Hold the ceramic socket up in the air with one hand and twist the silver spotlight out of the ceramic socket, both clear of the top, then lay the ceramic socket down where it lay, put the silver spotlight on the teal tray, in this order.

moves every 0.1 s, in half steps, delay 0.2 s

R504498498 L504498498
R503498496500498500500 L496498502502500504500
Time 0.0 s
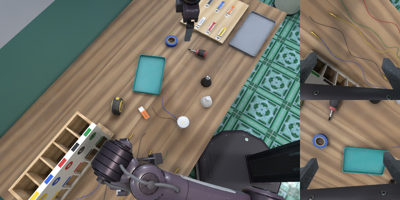C569 R532661382500600500501500400110e602564390 L481664257500600500501500400110e562638230

R503498494498496501500 L486494508505500509500
R503498489497494504500 L474494516511502517500
R504498486496490505464 L466494525515508524460
R501498481492484506500 L465500532515518528460
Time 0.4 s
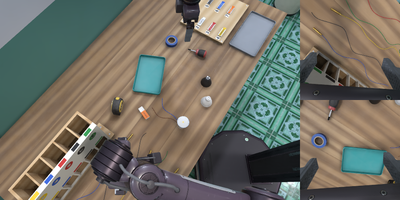C569 R532661381500600499503499400110e602564390 L478664258495600502501502400110e562638230

R504498498500500500500 L504498498500500500460
hold
hold
L503500496500500500460
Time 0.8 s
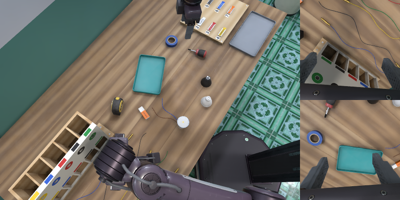C569 R532661380498600497507498400074e603566391 L475663261488599507497507400109e563638230

L503498496500500500466
L504498498
hold
L504498498499502503500
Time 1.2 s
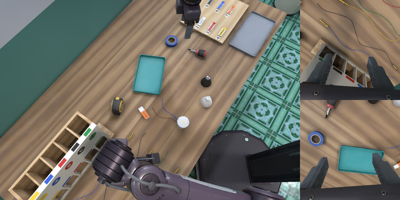C569 R532661380498600498506498400074e603565391 L475664261489599507498507400053e563638230

R504498495498498501500 L504500498498506508500
R504498491497494504500 L502502499496514514500
R503498489497492504500 L504502503493520517500
R502496487496490505500 L505504504490528524500
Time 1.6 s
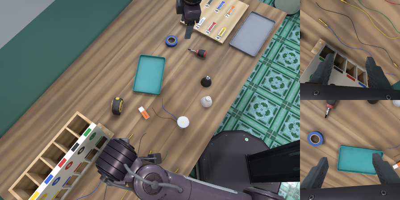C569 R532661380498600497507497400074e603565391 L475664261485599506494505400053e564639230

R502498483494486506500 L503506505487536532500
R502500478492482506500 L504506507483546536500
R502498474490480507500 L505506509481554540500
R503498471490478510500 L506506511478560544500
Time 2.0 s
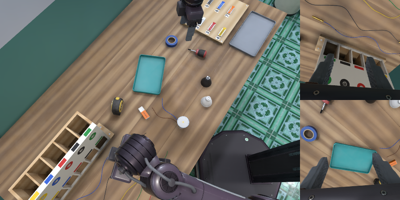C569 R532661377495600492517493402074e606567392 L475665262466594503470493405053e568645225

R502500470489476513500 L509506513477562542500
R500500466488474516500 L514506513475564538500
R498500462488472516500 L518508513474566537500
R499500460489470517500 L523510513471568536500
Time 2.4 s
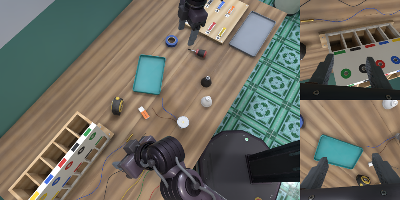C569 R531661371489598482535487407074e610571394 L476667266441580509438462431053e573651209

R498502458488468520500 L527514513471568536500
R493502454487466523500 L532514513471568536500
R492502452488466524500 L537516514471568534500
R492500447487466527500 L542522516470566537500
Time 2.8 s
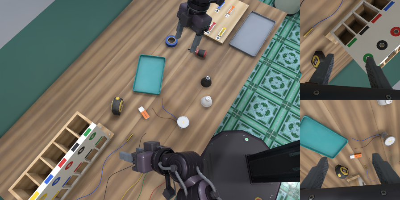C569 R530662362481593470558486420074e614572394 L482670269430566527429433479053e572646186

R490500447487466527500 L550526517469564539500
R490502447488466529500 L555532518468562542500
R489504445489466531500 L560536520468562542500
R488502448490470532500 L566542521466560543500
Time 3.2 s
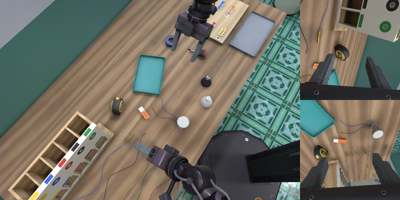C569 R527663351473585455579493439074e616572394 L492676273432556547452417529053e573638170

R487502450492474532500 L568546525466556547500
R486500453493476529500 L571550528466554550500
R487502455495476528500 L572554529465554548500
R487502459495480528500 L572554532463554549500
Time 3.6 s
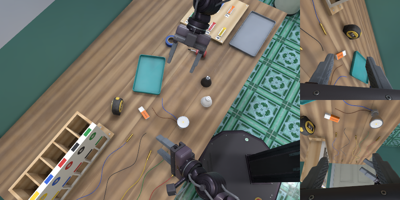C569 R524664339466574442591510459074e615575395 L507686279439548563502421562053e575634164

R488502461495482525500 L573556534464554551500
R490500464496484522500 L570556533465554548500
R491500466497486520500 L567554532468552547500
R491502471498490517500 L560550527471546543500
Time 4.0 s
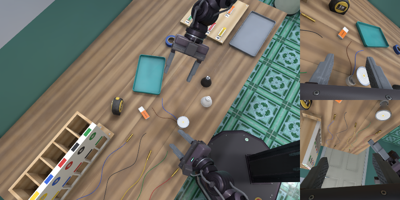C569 R521665331462565434592527473074e613582396 L522699286450546573554451568053e574636167

R494500476497492515500 L553542524474540537500
R497498481498492513500 L544534519479534529500
R499500485498494510500 L535528515485528522500
R498500488499496507500 L526520511488520516500
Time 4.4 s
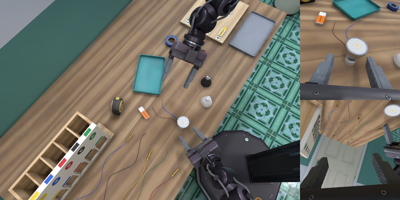C569 R519665325459558429590538479074e612587396 L534709293461549578585486551053e570637172

R500498491500498504500 L517512507492514511500
L510506502497508506500
R503498496
hold
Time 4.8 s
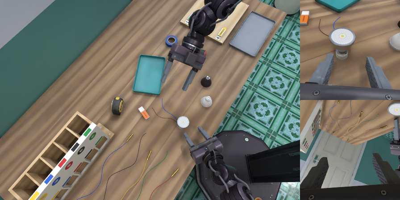C569 R518665323459556428589542481074e611590396 L539713295467551579592500539053e568637176

hold
R502498499
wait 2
R505496497 L504498498
hold
L503498496
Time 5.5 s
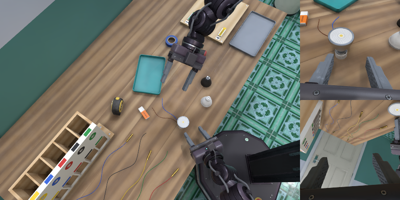C569 R518665323459556428589542481074e611590396 L539713295467551580592500538053e568637176

hold
hold
L496500500
L489502501
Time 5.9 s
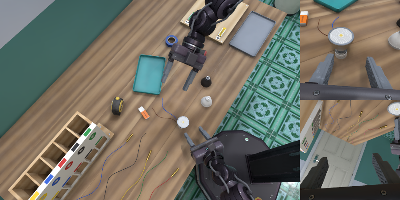C569 R518665323459556428589542481074e611590396 L539713295467551580592500539053e568637176

L484506504
L481514510
L477522517
L478526523
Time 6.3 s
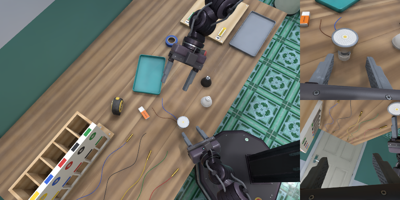C569 R518665323459556428589542481074e611590396 L536715296467551580592500538053e567637177

L482528526
L489526526
L493518522
L493512517
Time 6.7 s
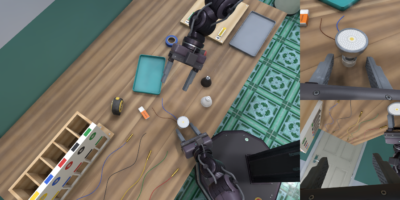C569 R518665323459556428589542481074e611590396 L532721302467551580592500538053e566640185

L496506509
L498502505
L501500502
hold
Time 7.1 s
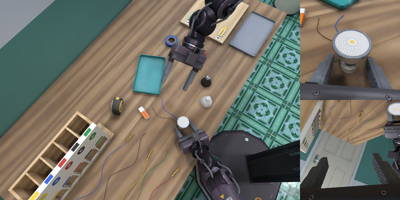C569 R518665323459556428589542481074e611589396 L530723305467551580592500538053e566643190

L503500496500500500460
L501498497500500500460
L502498499500500500460
L502498499500500500460
L502498499500500500463
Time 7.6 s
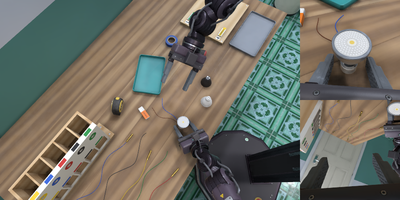C569 R518665323459556428589542481074e611590396 L530724306467551580592500538051e566643191

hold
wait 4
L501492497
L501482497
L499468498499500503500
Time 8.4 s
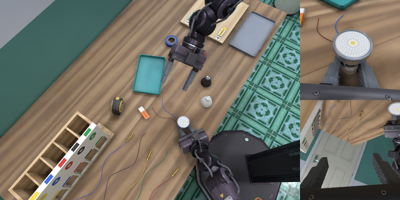C569 R518665323459556428589542481074e611590396 L530724306467551579592500538027e566643191

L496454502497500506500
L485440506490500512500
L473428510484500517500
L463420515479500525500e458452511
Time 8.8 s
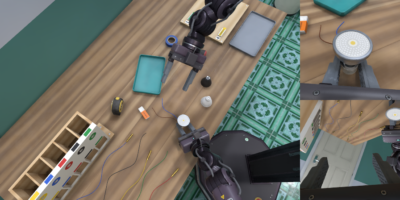C569 R518665323459556428589542481074e611590396 L529717306466551579592502539028e564640188

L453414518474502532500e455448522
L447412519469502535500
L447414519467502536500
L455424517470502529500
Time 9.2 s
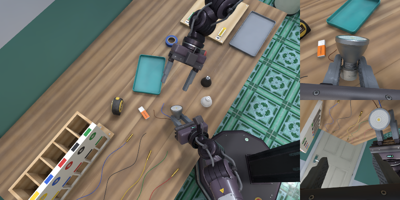C569 R518665323459556428589542481074e611590396 L521700309456556570590525536026e556630189

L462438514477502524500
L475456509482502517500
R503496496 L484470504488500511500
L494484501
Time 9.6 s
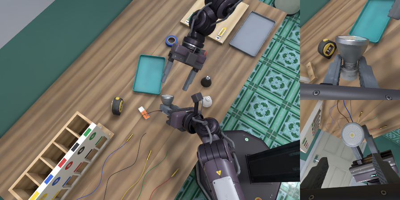C569 R518665323459556428589542481074e611589396 L510684313444559558581552526026e549620196

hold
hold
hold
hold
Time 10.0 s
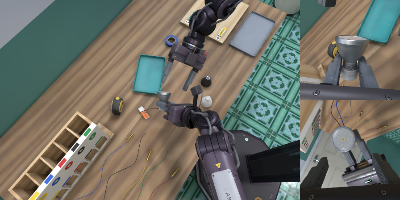C569 R518665323459556428589542481074e611589396 L508680314441559555579557522026e548618199

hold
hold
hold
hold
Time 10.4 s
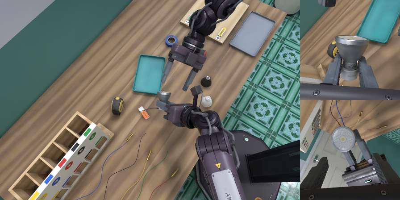C569 R518665323459556428589542481074e611589396 L508681314441559555579557523026e548618199

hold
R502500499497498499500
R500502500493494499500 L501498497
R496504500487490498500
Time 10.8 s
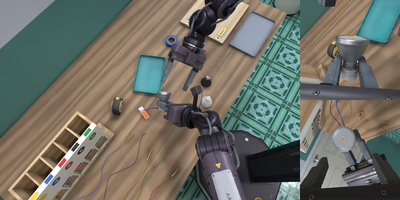C569 R518665323459556428589542481074e611589396 L508681314441559555579557523026e548618199

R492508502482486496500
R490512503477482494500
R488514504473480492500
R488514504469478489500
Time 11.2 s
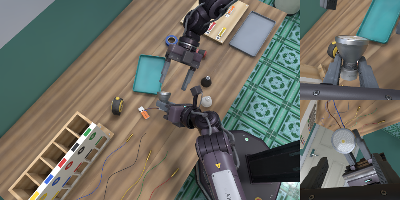C569 R517666323465550420591538484074e610597396 L508681314441559555579557523026e548618199

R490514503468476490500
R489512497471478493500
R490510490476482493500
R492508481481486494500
